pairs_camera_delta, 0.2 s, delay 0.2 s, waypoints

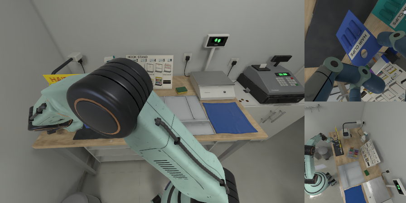R -367 112 609, -7 23 97, -2 -97 23, 59, tips 0 28 103, 36 21 147, -36 21 147. Base. Camera 678, 0 -71 -71

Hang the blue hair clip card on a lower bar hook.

position x=+0 y=-10 z=+11 grip=-15 thumb thumb_x=+0 thumb_y=+0 thumb_z=+0 index index_x=-4 index_y=-1 index_z=-1 middle middle_x=+5 middle_y=+0 middle_z=-1 | base forward=+0 left=+0 turn_left=+0.0
